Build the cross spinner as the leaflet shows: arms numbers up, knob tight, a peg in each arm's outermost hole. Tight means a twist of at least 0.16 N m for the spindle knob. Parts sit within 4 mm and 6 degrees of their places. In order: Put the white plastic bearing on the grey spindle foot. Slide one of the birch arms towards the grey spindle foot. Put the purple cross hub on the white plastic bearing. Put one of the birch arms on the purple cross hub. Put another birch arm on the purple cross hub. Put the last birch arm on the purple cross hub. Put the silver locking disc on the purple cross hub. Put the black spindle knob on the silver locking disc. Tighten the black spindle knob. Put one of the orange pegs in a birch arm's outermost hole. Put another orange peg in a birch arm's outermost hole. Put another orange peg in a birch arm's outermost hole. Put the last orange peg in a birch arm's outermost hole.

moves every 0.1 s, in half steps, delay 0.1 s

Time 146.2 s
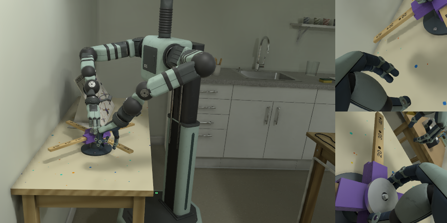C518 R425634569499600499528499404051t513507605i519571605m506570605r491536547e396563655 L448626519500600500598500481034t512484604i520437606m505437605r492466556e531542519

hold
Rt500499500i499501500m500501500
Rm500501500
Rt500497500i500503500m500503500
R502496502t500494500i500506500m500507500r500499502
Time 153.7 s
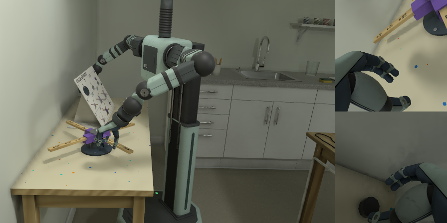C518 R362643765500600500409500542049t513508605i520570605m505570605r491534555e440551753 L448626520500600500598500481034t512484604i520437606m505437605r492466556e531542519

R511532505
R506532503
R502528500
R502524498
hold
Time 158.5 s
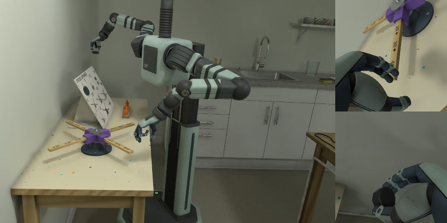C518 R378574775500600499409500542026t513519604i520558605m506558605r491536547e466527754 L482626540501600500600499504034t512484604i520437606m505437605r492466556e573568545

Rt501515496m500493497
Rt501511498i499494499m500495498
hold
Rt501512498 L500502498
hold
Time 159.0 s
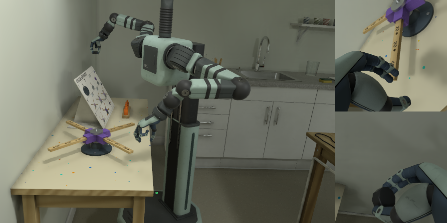C518 R378574775500600499409500542027t513519605i520558605m506558605r491536547e466527754 L482626540501600500600499504034t512484604i520437606m505437605r492466556e573568545

hold
hold
Rt501510498i500494499 B500504500
B499511500
Rt501509498i499495499 B498521500
R507492493502500500500i499495499m499496499 B497530500
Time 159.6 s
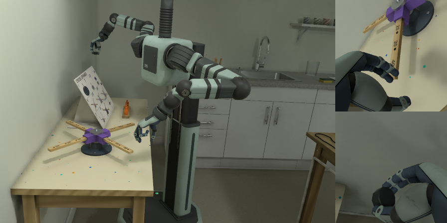C518 R379575774500600499409501542027t513519605i520558606m506558605r491536547e467527752 L483626539501600499600499504034t512484604i520437606m505437605r492466556e574568543

B496538499
B495546499
Rt501511498m500495499 B494552499
B494557500
Rm500495498 B493562500
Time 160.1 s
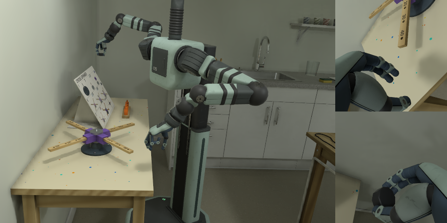C518 R393574756500600500409500542027t513519605i520558606m505558605r491536547e481527735 L496626521501600500600499504034t512484604i520437606m505437605r492466556e587568526

B493565499
Rt500510498 B493566499
B493568499
B493567499
B493563499
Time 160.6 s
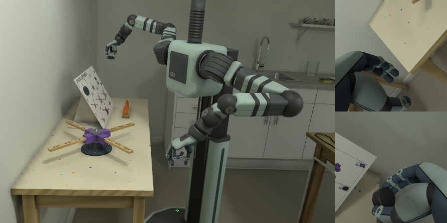C518 R415574728500600500409500543027t513519605i520558606m505558605r491536547e503527706 L518626493501600500600499504034t512484604i520437606m505437605r492466556e608568497

B494560500
Rt501511498i499494499 B494555500
Ri499494498 B495549499
Rt500512497i499493498m500494498 B496542499
B496535500
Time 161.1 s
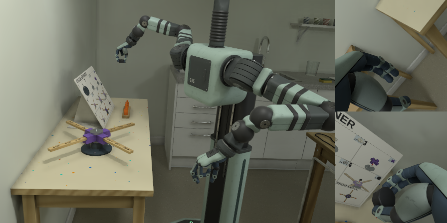C518 R435574702500600500410500543027t513519605i520558606m505558605r491536547e522527681 L537627467500600500600500503034t512484604i520437606m505437605r492466556e627568471

Rt501513497 B497527500
Rt501515497i499493498m500493498 B498517500
Ri499492498 B499507500
Rt501516496
Rt501515497
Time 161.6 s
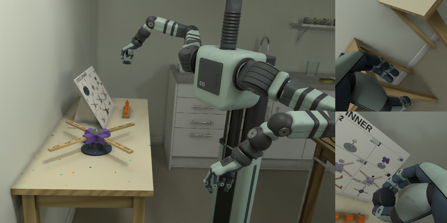C518 R443574692500600500410500543026t513519604i520558605m505558605r491536547e530527671 L545627456500600500600500503034t512484604i520437606m505437605r492466556e634568461

hold
hold
Rt501513497i499493498m500494498
Rt501512497
Ri499494499
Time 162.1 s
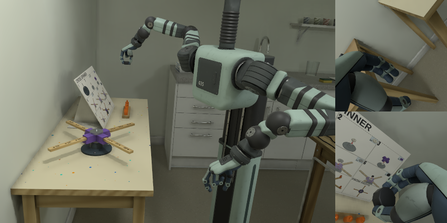C518 R442574693500600500410500543026t513519605i520558605m505558605r491536547e529527671 L544626457501600500600499503034t512484604i520437606m505437605r492466556e634568461

hold
hold
R497512470500492500500
R493524437500482500500
R490532414502476500500
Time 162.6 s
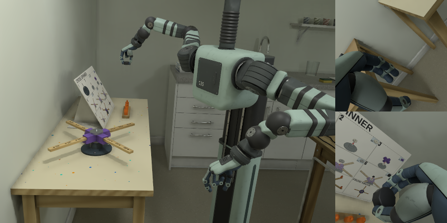C518 R442576691500600500409500541026t513519604i520558605m505558605r491536547e530527671 L544626457501600500600499503034t512484604i520437606m505437605r492466556e634568461

R487538404502472500500
R486542398500470500500
R485542400500470500500i499493498
R485542400500470500500
R485540400498470500500t501513497
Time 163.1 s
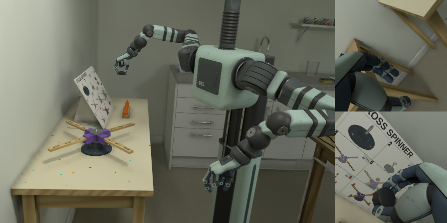C518 R438586665500600501401500516026t513519604i520558605m505558605r491536547e528533673 L544626457501600500600499503034t512484604i520437606m505437605r492466556e634568461

R486540398498470502500t501514497i499493498
R487542400500470502500t501515497i499492498m500493498
R487542400500472500500t501513497i499493498m500494498
R485540400500472500500
R485540400500470500500
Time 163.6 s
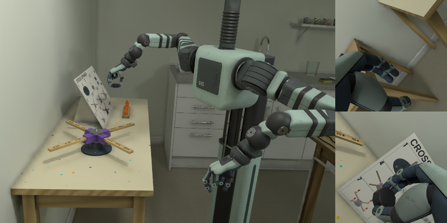C518 R434598637500600500401500488026t513519604i520558605m505558605r491536547e517538673 L544626457501600500600499503034t512484604i520437606m505437605r492466556e634568461

R486540398500470500500
R485540400500474500500
R485536400500478502500
R487534400500484502500
R488532396500488500500
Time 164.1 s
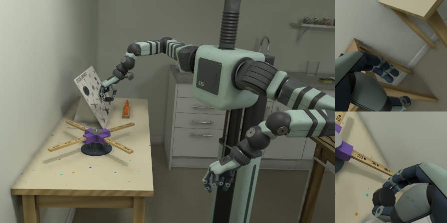C518 R430610610500600500407500464026t513519604i520558605m505558605r491536547e497544668 L544626457501600500600499503034t512484604i520437606m505437605r492466556e634568461

R486528396500492500500
R484526395
R486526396
R487528400e428544425
R491532420
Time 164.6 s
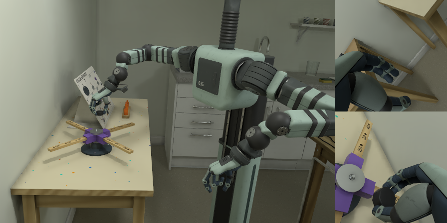C518 R426618581500600500409501458026t513519604i520558605m505558605r491536547e474554652 L544626457501600500600499503034t512484604i520437606m505437605r492466556e634568461

R496536449500498500500
R497520475
R501506494
R502500502
hold
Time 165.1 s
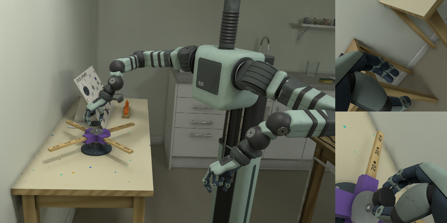C518 R424625568500600500410501457026t513519604i520558605m505558605r491536547e466560642 L544626457501600500600499503034t512484604i520437606m505437605r492466556e634568462

hold
hold
hold
R502498504
hold
hold
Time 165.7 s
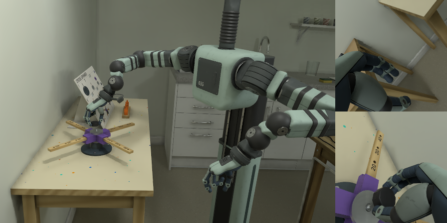C518 R424625568500600500410500457026t513519604i520558605m505558605r491536547e466560642 L544626457501600500600499503034t512484604i520437606m505437605r492466556e634568461

hold
R507506505
R515512508498500502500
R511516505
R506514503
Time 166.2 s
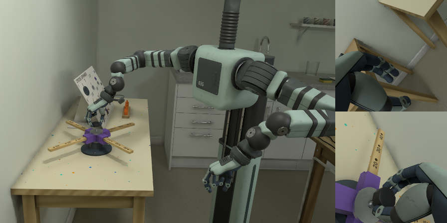C518 R425627569500600500410500457026t513519604i520558605m505558605r491536547e467561644 L544627457501600500600499503034t512484604i520437606m505437605r492466556e634568461

R502510502
hold
hold
hold
R502502500
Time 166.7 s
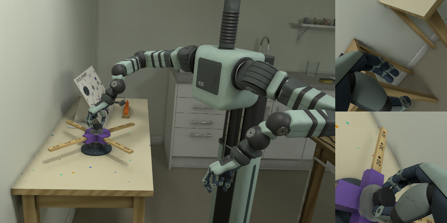C518 R426629570500600500410499457026t513519604i520558605m505558605r491536547e468561644 L544626457501600500600499503034t512484604i520437606m505437605r492466556e634568461

R502508500500500498500
R502510500
R502508500
hold
hold
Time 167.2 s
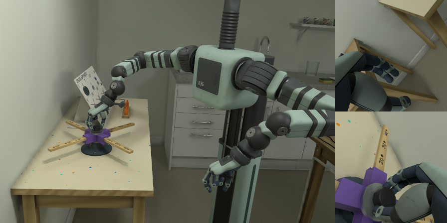C518 R426631569500600500410500457026t513519604i520557605m505558605r491536547e467562644 L544626457501600500600499503034t512484604i520437606m505437605r492466556e634568461

R502500502500516500500t500514497
R502500504500532500500t500513497i499494499
R502500504502538500500t500512497
R500500504502538500500t501511498
R500500504500526500500
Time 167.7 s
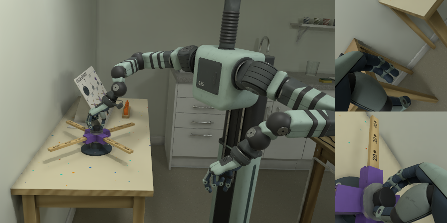C518 R426631569500600500402500478026t512519604i520558605m505558605r491536547e465563639 L544627457501600500600499503034t512484604i520437606m505437605r492466556e634568461

Ri499495499m500495499
Rt501510498
hold
Rt500508499i500496499m500496499
R502502504t500503500i500499500m500499500
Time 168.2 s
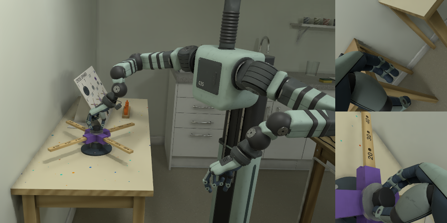C518 R426631570500600500401500486027t513518605i520558605m505558605r491536547e463563636 L544627457501600500600499503034t512484604i520437606m505437605r492466556e634568462

R501506506500496500500t499500500i500501500m500501500
R501506506500474498500t500499500
R501504506500450498500i500501500m500501500
R502500504500426500500t500499500i500501500m500501500
R502498500500408502500t499497500i499502500m500503500e533490546
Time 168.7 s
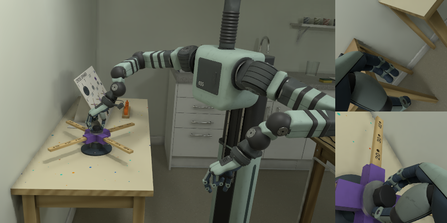C518 R426632570501600501408501462030t513517605i520560605m505559605r491536547e466562642 L544627457501600500600499503034t512484604i520437606m505437605r492466556e634568461

R500496498498400502500t500495500i499506500m500507500r500499502
R498496498498398502500t500496500i499506500r500499504
R498496498498398502500t500498500i500504500r500499504
R498496498498400502500i501501500r500499505
R500498498498402500500i501499500r500499504
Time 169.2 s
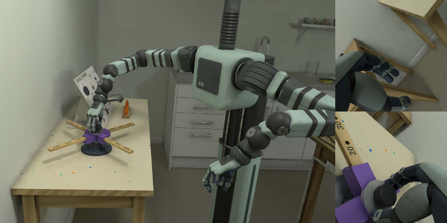C518 R425632570500600501475501403041t512512605i519567605m505566605r491535551e469560646 L544626457501600500600499503034t512484604i520437606m505437605r492466556e634568461

R502498498500406500500r500499504e451500422
R502496498500424500500
R502496498500448500500
R502496500500472500500
hold
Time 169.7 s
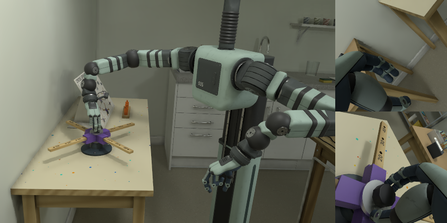C518 R425632570500600500542500409041t512512605i520566605m505566605r491534555e458558629 L544627457501600500600499503034t512484604i520437606m505437605r492466556e634569461

hold
hold
R502500498t500502500i500498500m500498500
R504500496t500505500i500494500m500495500
Rm500495500
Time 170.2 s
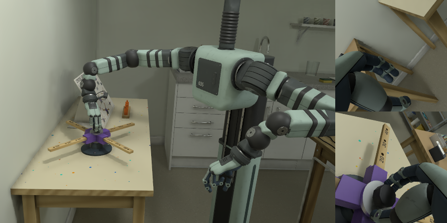C518 R425632570501600500544500410039t512513605i520565606m505565605r491534555e458558627 L544626457501600500600499503034t512484604i520437606m505437605r492466556e634569462

R504498500500506502500t500505500i500494500m500495500
R504500502500526500500i500499500m500498500
R504500502500550500500t501508498i499496499m500497499
R504498502500572500500t502518495i499492498m500493497r500500498
R504498502500590500500t504525492i498488497m500490496
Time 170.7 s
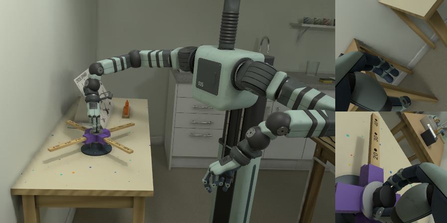C518 R425632570500600501519501402028t511518604i520559605m505559605r491534555e461559634 L544626457501600500600499503034t512484604i520437606m505437605r492466556e634569462

R502498500498598500500r500500497
R502498498498598500500i498486496m500490497e532506540
R504498498498600500500t505521494m500491497r500500498
R502498498500598500500t504519495i499488497m500492498r500500498
R502498498500594500500t504517496i499490498m500494498r500500498
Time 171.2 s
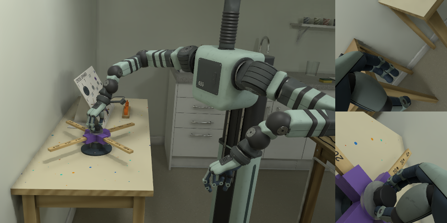C518 R425632570501600500441501419025t510520604i520558605m505557604r491534552e470560648 L544626457501600500600499503034t512484604i520437606m505437605r492466556e634568461

R504498498500592500500t504512497i499493498m500496499r500500498
R502498500500576502500t504509498i499495499m500498499r500501498e468522448
R502498498500556502500t504507499i499495499m500498500r500501498
R502498498500534500500t504508499
Rt504513498i499492499m500496499r500501499
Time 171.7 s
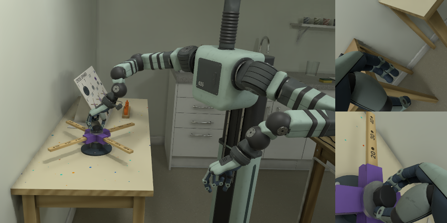C518 R426632570500600500401500484027t511519604i520559605m505558605r491535549e464564638 L544626457501600500600499503034t512484604i520437606m505437605r492466556e634568461

Rt504514497i499492498m500495498r500501499
Rr500501499
Rt503511498i499494499m500496499
Rt501504500i500498500m500499500
R502496498500498500500t500499500i500501500m500501500r500499501
R502498498500480500500
R502498498500456500500i500501500m500501500
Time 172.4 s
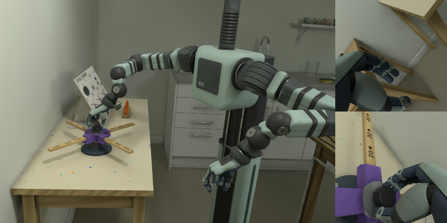C518 R426632570501600500401501486028t511518605i520559606m505558605r491536547e463564636 L544626457501600500600499503034t512484604i520437606m505437605r492466556e634568461

R502498500500432500500t501500500i500502500m500501500
R502498500500414502500t501498500i500503500m500503500
R500498500500404502500t501495500i500507500m500506500r500500501
R500498500500402502500i500505500m500507500r500499504e509496511
R500498500500400502500t501497500m500504500r500499505
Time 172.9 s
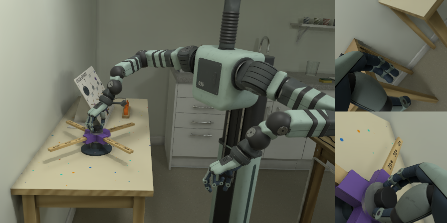C518 R426632570501600501430501429034t511515605i520563606m505562605r491535548e470560647 L544626457501600500600499503034t512484604i520437606m505437605r492466556e634568461

R502500500500400500500r500499505
R502498498498402500500
R502498500500402500500r500500502
R502496500500418500500e455496422
R502496498500440500500
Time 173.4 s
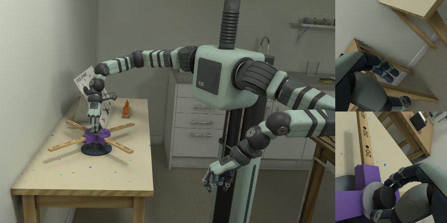C518 R425632570500600500515500401041t512513605i520566606m505566605r491534554e463560637 L544626457501600500600499503034t512484604i520437606m505437605r492466556e634568461

R504498498500464500500
hold
hold
hold
R504500502t500501500i500499500
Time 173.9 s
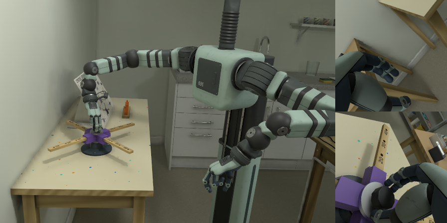C518 R426631569500600500544500410041t512512605i520566606m505566605r491534555e458558628 L544626457501600500600499503034t512484604i520437606m505437605r492466556e635568462

Rt500504500i500495500m500496500
R502500502t500505500i500494500
R502500502500506500500t500505500i500494500m500495500
R502500502500526500500t500505500i500496500m500496501
R502498502500548500500t501500500m500496501
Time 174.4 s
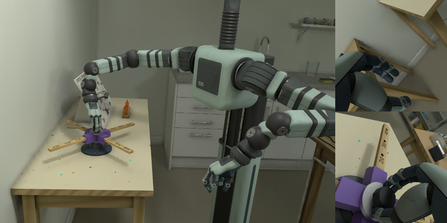C518 R426632569500600500542500409032t512516605i520560606m505562605r491534555e458559629 L544627457501600500600499503034t512484604i520437606m505437605r492466556e634568462

R504498502500572500500t501507499i500496499m500498499
R504500502500590500500t502517496i499492498m500495497r500500498
R502498502498598500500t503524493i498489497m500492496
R502498500498598500500t504521494r500500497
R500498500500600500500i498487496m500490497e518508520
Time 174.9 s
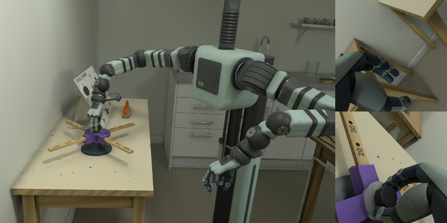C518 R426632570501600501475501403026t511520604i520558605m505559604r491534554e468560645 L544626457501600500600499503034t512484604i520437606m505437605r492466556e634568462

R500498500500600500500t504519495i499488497m500491498r500500498
R500498502498596502500t503517495i499489497m500492498r500500498
R502498502500590500500t503514497i499491498m499495499r500500498
R502498502500574500500t503510498i498493499m499497499r500501498
R500498502500556502500t503509498i498494499r500501498
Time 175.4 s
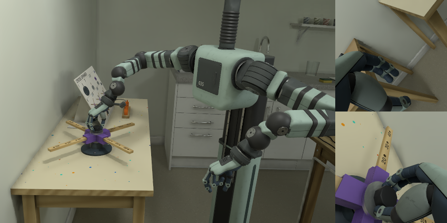C518 R426632570501600500408501460026t511520604i521558605m505559605r491534550e467563643 L544626457501600500600499503034t512484604i520437606m505437605r492466556e634568461

R500498504500534500500t503508499m500498499r500501498e482518464
Rt502506499i499495499
Rt501506499i499496499m500499500
Rt501505499r500500501
Ri499496499
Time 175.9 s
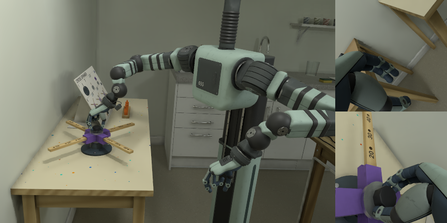C518 R426632570501600500401501486028t512518605i520558606m505559605r491535548e463566636 L544627457501600500600499503034t512484604i520437606m505437605r492466556e634568462

Rt500502500i500498500m500499500
R502498502500498500500t500500501i501500500m500500499r500500499
R502500502500480500500t500499500i500501500m500501500
R502500502500456500500
R502498502500430500500t500499499i499501500m500502500
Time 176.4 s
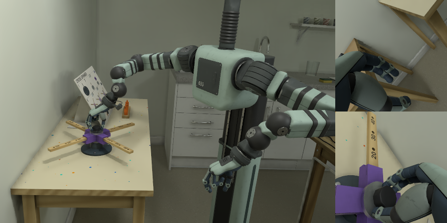C518 R426632570501600500403501475030t512517605i521559606m505559605r491535548e464565638 L544627457501600500600499503034t512484604i520437606m505437605r492466556e634568461

R502498500500412502500t500498500i500502500m500503500
R502498500498402502500t500495500i500507500m500506500r500500502
R502498498498400500500t500496500i500508499r500499504
R500498498498400500500i499505499r500499505
R502498500500402500500i500501500r500499505e477506469
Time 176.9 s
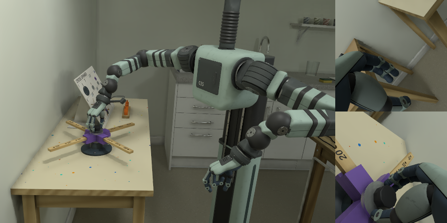C518 R426632570500600501446501416039t512513605i520566606m505565605r491535550e470560648 L544626457501600500600499503034t512484604i520437606m505437605r492466556e634568461

R502498500500402502500t501500500i500499500
R502500498498402500500i500498500r500500502
R502496498498420500500r500500501
R502496498500442500500
R504498500502468500500
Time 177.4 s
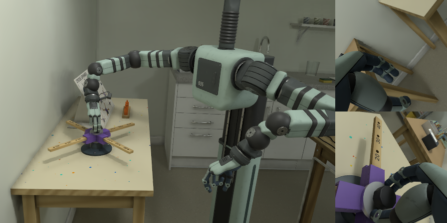C518 R426632570500600500534499406041t513512605i520566605m505566605r491534555e461560633 L544627457501600500600499503034t512484604i520437606m505437605r492466556e634568461

Rr500500501
R502498502500498500500
hold
hold
R502500500
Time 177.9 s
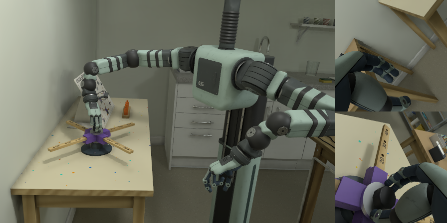C518 R426632570500600500543500410041t513512605i520566605m505566605r491534556e458558628 L544626457501600500600499503034t512484604i520437606m505437605r492466556e635568462

hold
hold
R504500500
hold
hold
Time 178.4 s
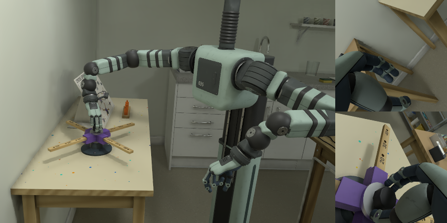C518 R426632570501600500543500410041t513512605i520566605m505566605r491534556e458558628 L544626457501600500600499503034t512484604i520437606m505437605r492466556e634568462

R500498500t500501500i500499500m500499500
Rt500505500i500496500m500496500
R500498500i500495500m500495500
R502498502500506500500t500505500i500495500m500495500
R502498502500526500500t500504500i500495500m500495500
R502500502500548500500t499500500i500499500m501500500
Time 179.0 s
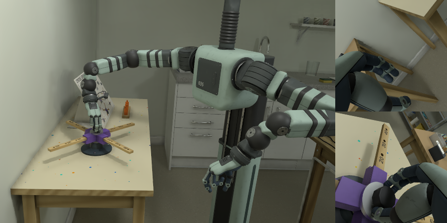C518 R426632569501600500542500409032t513516605i520561605m505561605r491534556e458558628 L544627457501600500600499503034t512484604i520437606m505437605r492466556e634568462

R504500502500572500500t501508498i500498499m500498499r500500499e544520571
R504500502500590500500t502519495i499493498m500493497r500500497
R502498502500598500500t504529490i498487496m499488495
R500496500498600502500t504527490i498486496m500487495
R500498500498600502500t504527490i498484496m500486495r500500498
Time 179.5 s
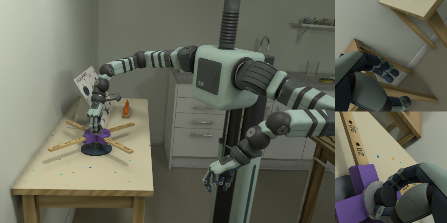C518 R426632570501600501474501403026t512520604i520559605m505559604r491534553e468561645 L544626457501600500600499503034t512484604i520437606m505437605r492466556e634568462

R500498500498598500500t503526491i498485496r500500498
R500498502500594500500t503524492i498487497m499488496r500500498e486516478
R500498502500592500500t502519494i498490497m499491497r500500498
R500498502500576500500t502512497i499494499m500495499r500501498
R500498504500556500500t501507499i499497500m500497500r500501498
